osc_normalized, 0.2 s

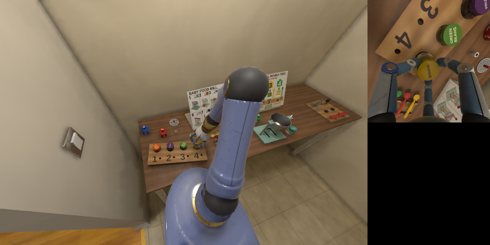R 402 -54 87, 11 24 -96, 99 6 13, 39, tips 0 -28 146, 24 13 146, -24 13 146. Base. Head -14 50. Camera 15 132 785, 62 -16 -77, -24 -97 0

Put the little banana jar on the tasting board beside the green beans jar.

[-0.003, -0.004, -0.031, 0.000, 0.000, 0.000, 0.66, 0.000, 0.000, 0.000, 0.000, 0.000, 0.000, 0.000, 0.000, 0.000, 0.000, 0.000, 0.000, 0.000, 0.000]
